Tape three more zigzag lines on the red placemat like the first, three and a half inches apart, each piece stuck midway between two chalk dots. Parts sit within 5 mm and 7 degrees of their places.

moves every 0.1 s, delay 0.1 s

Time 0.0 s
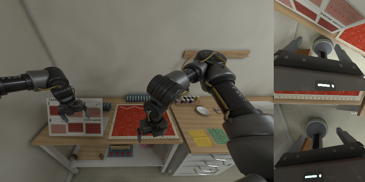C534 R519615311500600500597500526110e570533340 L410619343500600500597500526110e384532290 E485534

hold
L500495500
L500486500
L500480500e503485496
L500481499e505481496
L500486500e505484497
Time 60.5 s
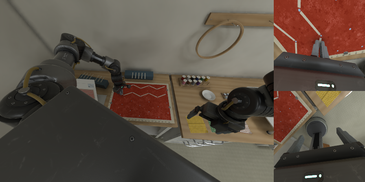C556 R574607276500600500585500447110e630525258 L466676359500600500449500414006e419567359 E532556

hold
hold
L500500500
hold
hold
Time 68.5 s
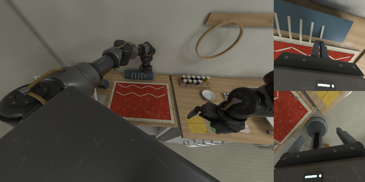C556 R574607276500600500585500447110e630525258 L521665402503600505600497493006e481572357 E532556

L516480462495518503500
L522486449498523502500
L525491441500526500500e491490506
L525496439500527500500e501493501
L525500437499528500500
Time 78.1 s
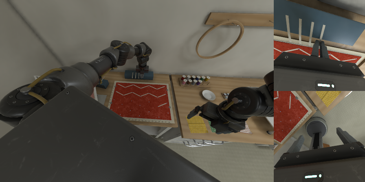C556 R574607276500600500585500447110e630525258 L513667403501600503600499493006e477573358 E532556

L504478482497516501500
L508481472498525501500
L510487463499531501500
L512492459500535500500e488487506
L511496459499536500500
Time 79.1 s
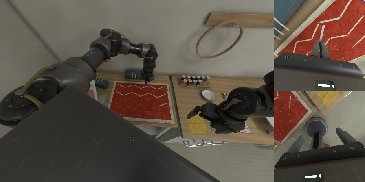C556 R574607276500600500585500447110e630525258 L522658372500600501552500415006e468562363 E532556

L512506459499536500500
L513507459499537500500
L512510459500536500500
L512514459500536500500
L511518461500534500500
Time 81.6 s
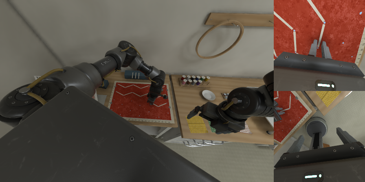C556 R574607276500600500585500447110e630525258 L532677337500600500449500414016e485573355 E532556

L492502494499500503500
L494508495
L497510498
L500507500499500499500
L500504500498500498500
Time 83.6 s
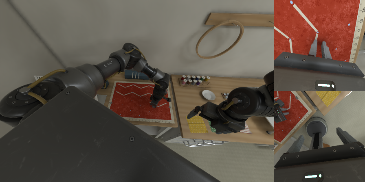C556 R574607276500600500585500447110e631525258 L537678331499600497449497414016e492574352 E532556

L500496500
L506495496
L511498493
L510503494
L505507497499500499500
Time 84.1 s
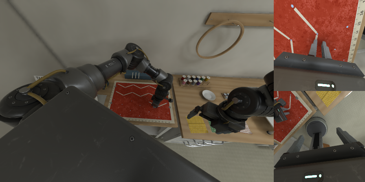C556 R574607276500600500585500447110e631525258 L539676329496600499449497414016e495573350 E532556

hold
L499503501
hold
hold
hold
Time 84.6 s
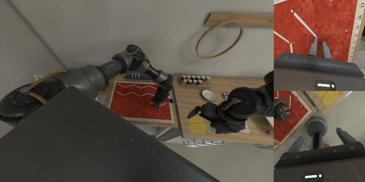C556 R574607276500600500585500447110e631525258 L541678329498600498449497414016e496575350 E532556

L499495500501500499500
L499486501502499498500
L494476509502493498500
L487470520501485499500
L479472532500475500500e470478519
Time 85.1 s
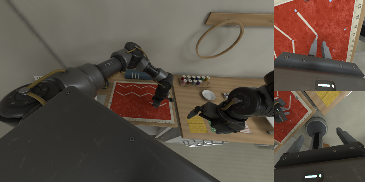C556 R574607276500600500585500447110e630525258 L539673329500600500452500412016e493571352 E532556

L473477541499469500500
L469483546499465500500
L469487546500465500500
L469490546500464500500
L469492546500464500500
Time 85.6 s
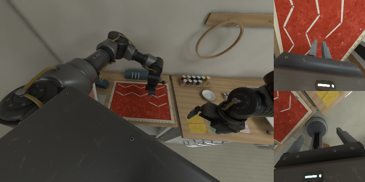C556 R574607276500600500585500447110e630525258 L526662349500600500503500400016e474564361 E532556

L469494546500464500500
L470495546500465500500e471496505
L469496546500465501500e474496503
L470497546500465500500e477499502
L470499546500465500500e481501501
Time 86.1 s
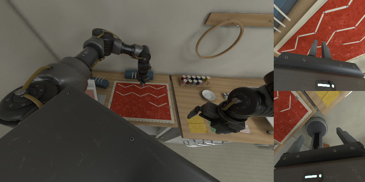C556 R574607276500600500585500447110e630525258 L511658373500600499562499421016e457562364 E532556

L469501547501464500500
L469503546501464501500
L470506544500466500500
L475509538500471500500
L481511528501478500500
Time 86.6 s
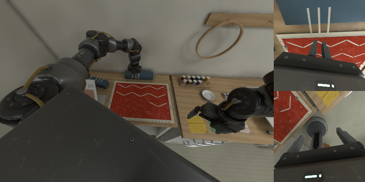C556 R574607276500600500585500447110e630525258 L495660396501600499596499472016e451565364 E532556

L490510516501488500500
L496506506501495500500
L500503501
hold
L500500500
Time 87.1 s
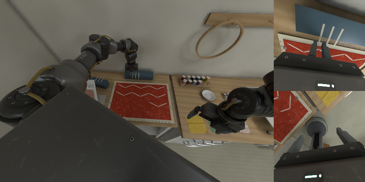C556 R574607276500600500585500447110e630525258 L490664404501600500600499494016e452569364 E532556

hold
hold
L500507500500501501500
L501514500500501501497
L501514500
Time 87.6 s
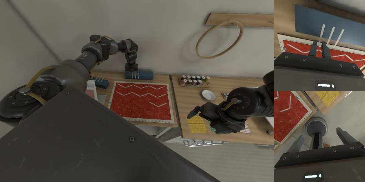C556 R574607276500600500585500447110e630525258 L490665404500600500600500493016e453569364 E532556

L500509500
L499504500500500500497
hold
L500500500500500500497
hold
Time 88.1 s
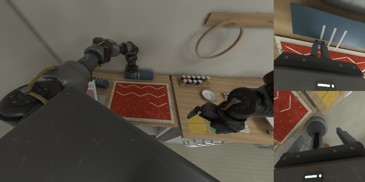C556 R574607276500600500585500447110e630525258 L490669404500600500600500492006e455572363 E532556

L500500500
L500499500
L500493500
L501485498500501500500
L503479490500504500500
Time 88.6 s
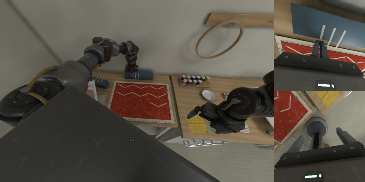C556 R574607276500600500585500447110e630525258 L490667404500600500600500492006e455571363 E532556

L507477478500510500500e481481504
L513480461500517500500e479482503
L517486447500523500500e483488502
L519493439500527500500e490495501
L520497438499528500500
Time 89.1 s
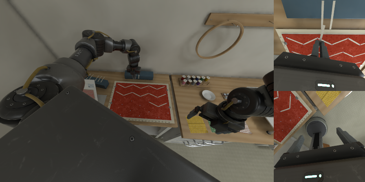C556 R574607276500600500585500447110e630525258 L496658387500600501594501467006e447564364 E532556

L520501438499528500500
L521504438499528500500
L520508438499528500500
L520511439499527500500
L519517440499527500500e533515495
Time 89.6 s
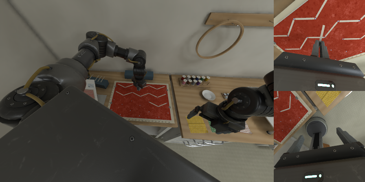C556 R574607276500600500585500447110e630525258 L506659356500600501567500426006e450565364 E532556

L518521445500525500500e536517493
L514525456500519500500
L509524472500512500500
L504518486499506500500
L501509496
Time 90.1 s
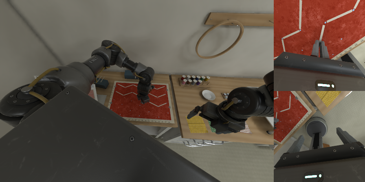C556 R574607276500600500585500447110e630525258 L513670334500600501539501408006e464575361 E532556

L500503500
L500501500500500500500
hold
hold
hold
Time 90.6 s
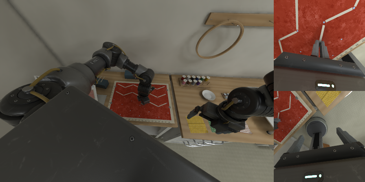C556 R574607276500600500585500447110e630525258 L513672334500600500538500408006e465577360 E532556

L499508500
L499515499
L500515499
L501509500500500500510
L500504500
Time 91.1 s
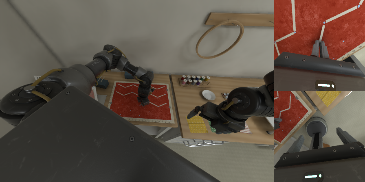C556 R574607276500600500585500447110e630525258 L513677334500600500538500408006e465580359 E532556

hold
hold
hold
L498495501
L496491503500500501500
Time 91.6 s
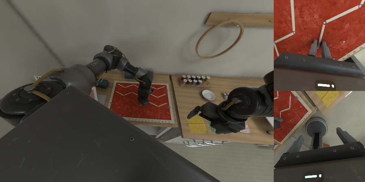C556 R574607276500600500585500447110e630525258 L513677334500600500538500408016e466580359 E532556

L494494506501500502500
L494502507501500503500
L496508505
L498510502501500501500
L499507500501500499500
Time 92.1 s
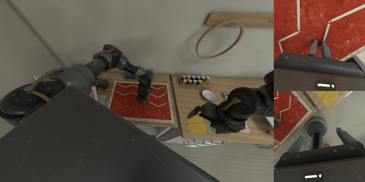C556 R574607276500600500585500447110e630525258 L511677336497600501538502408016e465579359 E532556

L500504500501500498500
L500503500501500497500
L500503500502500497500
L500503500501500497500
hold
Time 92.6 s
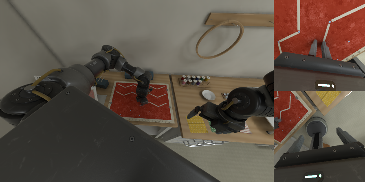C556 R574607276500600500585500447110e630525258 L511678336501600503538503408016e463580360 E532556

L500499500
L503495502
L515495506e516493499
L525498510
L521504508
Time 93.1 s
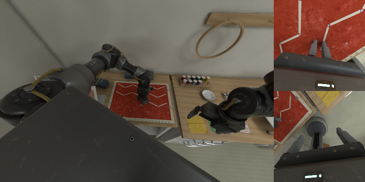C556 R574607276500600500585500447110e631525258 L514676338502600503538502408016e464579360 E532556

L509507504500500501500
L501506500
L499503500500500502500
L499503500499500503500
L499503500499500504500
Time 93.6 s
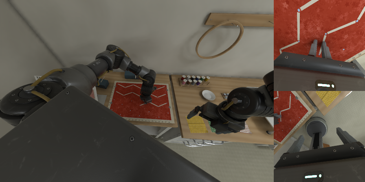C556 R574607276500600500585500447110e631525258 L518678340500600503538503408016e470579359 E532556

L500499500
L501496501
L507496504
L512498505
L510503504
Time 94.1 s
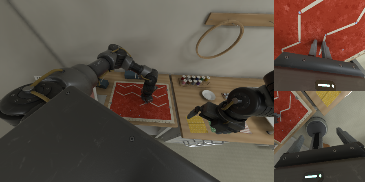C556 R574607276500600500585500447110e630525258 L520677340497600502538503408016e472578358 E532556

L505506501500500499500
L501506500
hold
hold
hold
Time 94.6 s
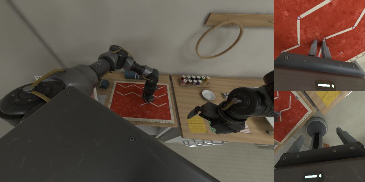C556 R574607276500600500585500447110e631525258 L522678341498600502538502408016e474579358 E532556

hold
L500495500499500499500
L498487501498500498500
L488478508499498498500
L476476514500496499500
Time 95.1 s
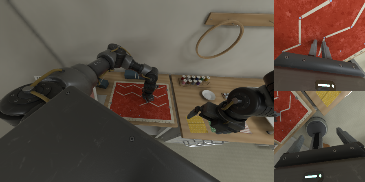C556 R574607276500600500585500447110e630525258 L521674341499600500538500408016e472578358 E532556

L462477523500493500500e457478513
L452481529500492500500e448480511
L447486533500491500500e442483507
L445489533499490500500e441485503
L445490533499490500500
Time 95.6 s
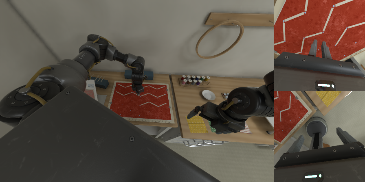C556 R574607276500600500585500447110e630525258 L500665354500600500550500413016e449569364 E532556

L444492532500490500500
L444493531500490501500
L443494531500490501500
L443494531500490500500
L443495530501491500500e456489485
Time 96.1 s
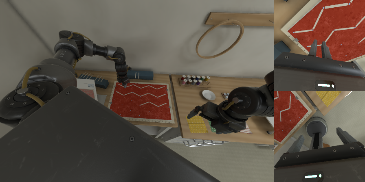C556 R574607276500600500585500447110e630525258 L471660371500600500565500424016e422563361 E532556

L442496529501491500500e463489486
L443496528500490500500
L442497527500490500500
L442497527500490501500
L442498527500491501500
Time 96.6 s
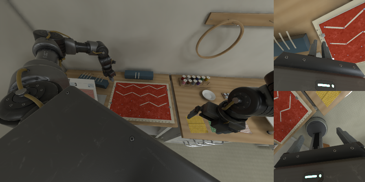C556 R574607276500600500585500447110e630525258 L442658385500600500577500436016e402559353 E532556

L442498527500490500500
L441499526501490500500
L440499525501490500500e492498495
L441500524500491501500
L440500524501490501500
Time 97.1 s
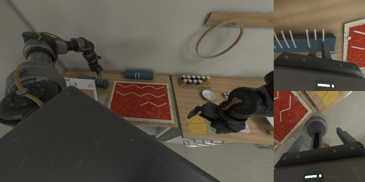C556 R574607276500600500585500447110e630525258 L415658397501600500586499448016e395559348 E532556

L440502524502490501500
L439503523504490502500
L440505522507490504500
L442506521511491506500
L450508518511492506500
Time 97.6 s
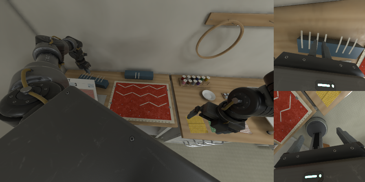C556 R574607276500600500585500447110e630525258 L382660410497600506594505466016e399564350 E532556

L462509513509494505500
L479509508506497503500
L491507504e498504498
Le498499499
hold
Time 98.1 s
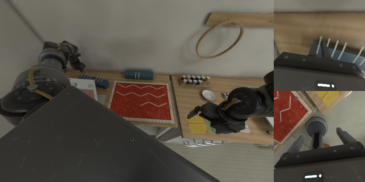C556 R574607276500600500585500447110e630525258 L368663415491598516595513473016e401571350 E532556

hold
hold
hold
L500508500501499501500
L501515500502499501497
L501515500
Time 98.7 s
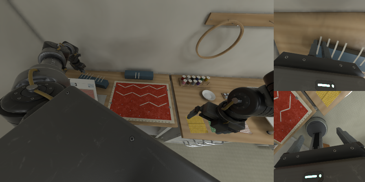C556 R574607276500600500585500447110e630525258 L368664415490598517595514474016e400571350 E532556

L500509500501500500497
L500504500
L500501500500500500497
hold
hold
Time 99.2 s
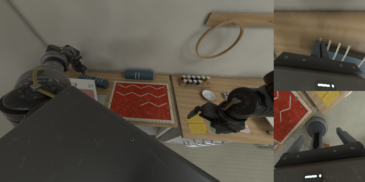C556 R574607276500600500585500447110e630525258 L368669415490598519595515474007e402574349 E532556

hold
L500499500
L500493500
L502485499499501500500
L512481496496504499500
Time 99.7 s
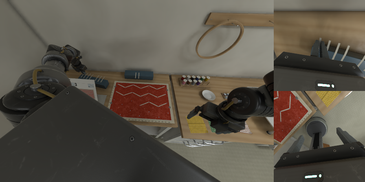C556 R574607276500600500585500447110e630525258 L368668415490598518595515474006e401574349 E532556

L526481492493508497500
L543484487489514496500
L555487482488519495500
L562491479489521496500
L563493477493522498500
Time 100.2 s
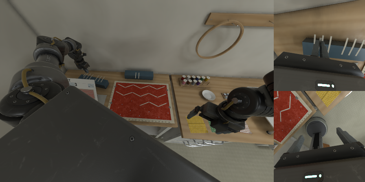C556 R574607276500600500585500447110e630525258 L384660411497600507590506456006e399563351 E532556

L563495475496522499500
L561497474498522499500e493489497
L562498472499522499500e497491499
L561499471499522500500
L560500470499522500500
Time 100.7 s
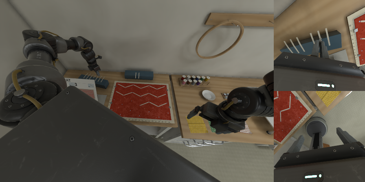C556 R574607276500600500585500447110e630525258 L415657398499600501567501426006e395557349 E532556

L560500469500522499500
L559501467500522499500
L557501466499522500500e522501513
L556502465499522500500e527501515
L555503464499522500500e529501515
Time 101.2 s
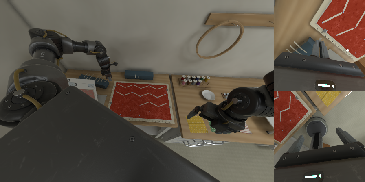C556 R574607276500600500585500447110e630525258 L445658382499600501533501406006e402557353 E532556

L554505462500522499500e533505515
L553505461500522499500e537506515
L552505460499522500500e543508515
L551506459499522500500e548509514
L550508458500522500500e551510512
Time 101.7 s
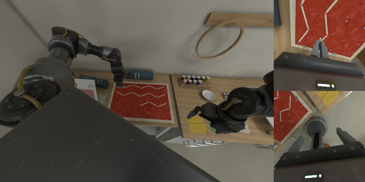C556 R574607276500600500585500447110e630525258 L472660363500600501495501400006e420559360 E532556

L549510456500521500500e555513509
L547513456500521500500e558516505
L545515456499520500500e558518501
L535517465499516499500e547520496
L525518474500511499500e534518495
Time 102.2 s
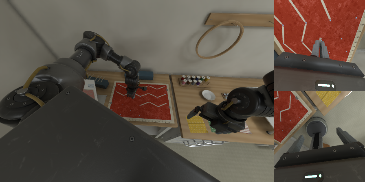C556 R574607276500600500585500447110e630525258 L496666342500600501459500409006e448567364 E532556

L512514486500506500500
L505508494500503500500
L500504500
hold
L499500500
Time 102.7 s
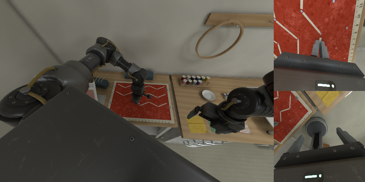C556 R574607276500600500585500447110e630525258 L503672334500600500449500414006e458572362 E532556

hold
hold
L500509500
L500517500
L499517500
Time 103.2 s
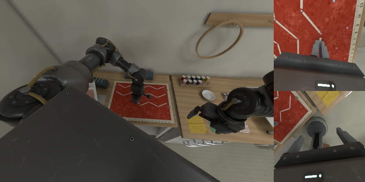C556 R574607276500600500585500447110e630525258 L503673335500600500449500414006e457573362 E532556

L500510501500500500510
hold
L500501500
hold
L500499500
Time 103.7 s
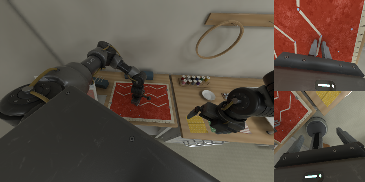C556 R574607276500600500585500447110e630525258 L502678335500600500449500414016e457577361 E532556

L502495501500500499500
L504491502500500498500
L506495504500500497500
L507502506501500497500
L505508505
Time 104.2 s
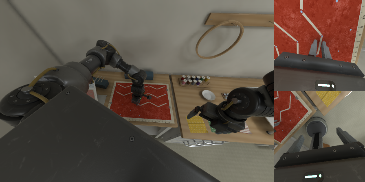C556 R574607276500600500585500447110e630525258 L504675335502600500449501414016e456575362 E532556

L503510502
L501507500500500501500
L500503499501499502500
L500503500502500503500
L500503500502500503500
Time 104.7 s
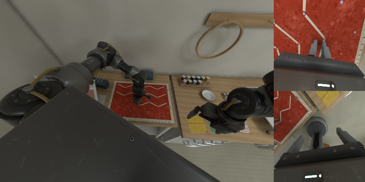C556 R574607276500600500585500447110e630525258 L505678337502600502449502414016e458577362 E532556

hold
L500502500501500501500
L499499500
L497495501
L486495508
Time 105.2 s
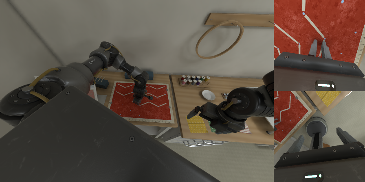C556 R574607276500600500585500447110e630525258 L505678337499600504449503414016e461577361 E532556

L477498514
L480504511
L491508504e491501501
L499506500499500499500e497501500
L501503500499500498500
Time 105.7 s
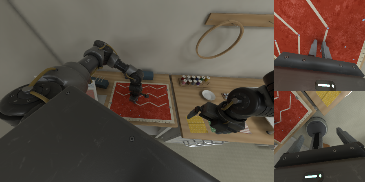C556 R574607276500600500585500447110e631525258 L499678341499600504449503414016e454576362 E532556

L501503500498500497500
L501502500498500496500
L500499501
L499495501
L493495504
